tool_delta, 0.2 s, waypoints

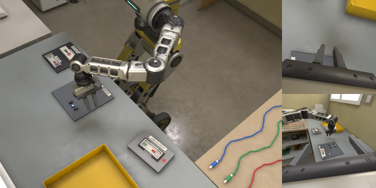R -244 811 1127, 29 19 -94, -90 -28 -34, 110. L -123 1046 721, 24 92 -32, -80 0 -59, 24. Base. Camera 1141, 6 79 61, 100 -8 0

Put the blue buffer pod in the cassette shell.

R500500500500500500500 L451522489498503504500 B500500500
